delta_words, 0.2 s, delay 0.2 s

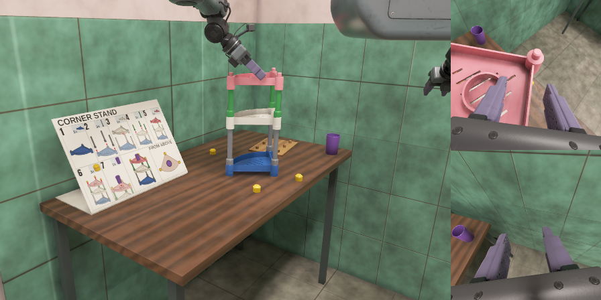R 748 206 1332, 14 61 78, 98 0 -18, 48. L 123 151 1316, 73 69 1, 0 1 -100, 54. Base. Camera 1245, 0 31 95, 100 -1 0

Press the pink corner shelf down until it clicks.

R near 1 L down 12 near 2 tipaway 0 B500500500
